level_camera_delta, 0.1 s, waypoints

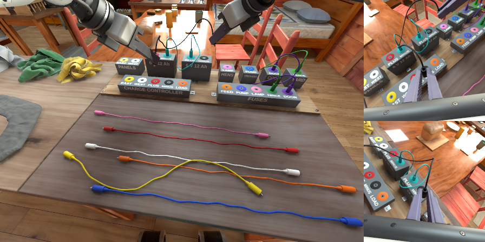R 119 182 549, -30 69 66, 80 -20 57, 13. L -92 203 445, 43 73 53, 76 3 -65, 13. Base. Head 0 49. Camera 379, 0 75 66, 100 0 0

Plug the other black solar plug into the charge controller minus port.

R484518535507517521487 L525536538514496486487 B500500500 E499499
